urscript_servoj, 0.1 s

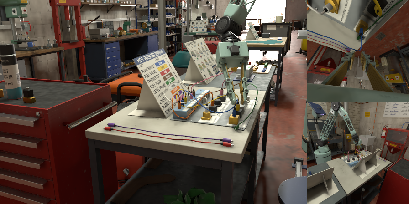R joints 39 28 122 71 44 44, 691 -258 988, 54 40 -74, -59 80 0, 26. Torso joints 46. Base. Camera 1791 190 1315, -75 -59 -28, -61 79 -3
servoj([0.6882, 0.4930, 2.1303, 1.2379, 0.7611, 0.7734])
rq_move(218)
set_torso([0.046])
set_base([0.000, 0.000, 0.0000])

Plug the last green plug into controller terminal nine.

servoj([0.6901, 0.5284, 2.1557, 1.3079, 0.7364, 0.6815])
